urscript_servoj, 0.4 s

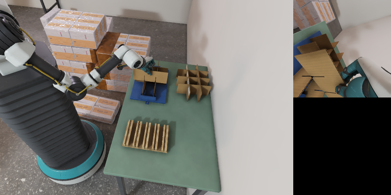R joints 22 12 92 24 -68 -58, 594 -289 172, 41 -32 -86, 66 75 3, 0, tips 16 40 125, 24 53 126, 7 53 126, -10 43 56, -22 42 51. Torso joints 453. Base. Camera 67 -929 917, 40 51 -76, 81 -58 4
servoj([0.3899, 0.2036, 1.6122, 0.4183, -1.1796, -1.0193])
rq_move(255)
set_thumb([0.016, 0.040, 0.125])
set_index([0.024, 0.053, 0.126])
set_middle([0.007, 0.053, 0.126])
set_ring([-0.010, 0.043, 0.056])
set_little([-0.022, 0.042, 0.051])
set_torso([0.453])
set_base([0.000, 0.000, 0.0000])

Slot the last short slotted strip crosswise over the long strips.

servoj([0.3676, 0.1895, 1.5358, 0.4209, -1.0882, -1.0585])
set_thumb([0.017, 0.054, 0.120])
set_index([0.022, 0.046, 0.123])
set_middle([0.006, 0.046, 0.122])
set_little([-0.021, 0.042, 0.051])
set_base([0.000, 0.000, -0.0002])
